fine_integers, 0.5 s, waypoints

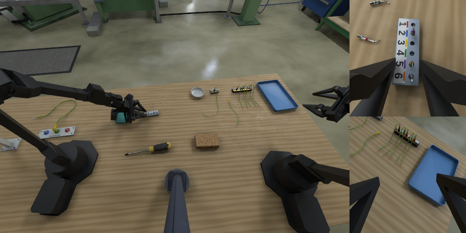R 312 -531 999, 64 38 -67, 69 -68 27, 66. L 326 190 824, 19 -60 -78, -96 -28 -3, 28. Camera -90 4 1455, 54 3 -84, 6 -100 0
31191,-53091,99890,-25281,-12346,-12391,6600,32589,19001,82378,21072,-16034,7707,2774

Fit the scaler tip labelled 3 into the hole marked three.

31188,-53088,99890,-25278,-12337,-12397,6600,32497,18719,82762,20951,-15857,7777,2769
